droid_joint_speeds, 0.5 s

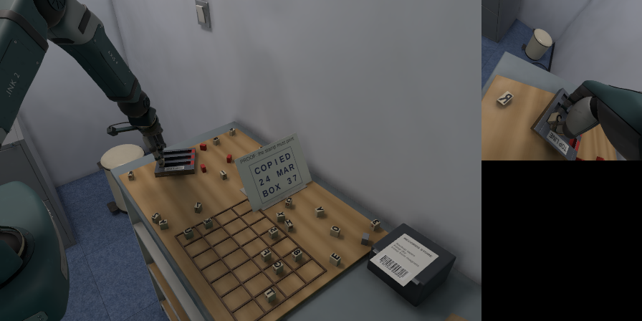R joints -44 50 100 4 -18, 465 399 56, 2 -24 -97, 50 84 -20, 8, tips 14 30 124, 15 62 126, 6 44 72. Torso joints 717. Base. Camera 207 -482 655, 43 69 -58, 82 -57 -6

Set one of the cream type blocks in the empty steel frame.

[0.00, -0.01, 0.23, -0.49, 0.03, 1.00, 0.000, 0.000, 0.000, 0.000, 0.000, 0.000, 0.000, 0.000, 0.000, 0.000, 0.000, 0.000, 0.000]
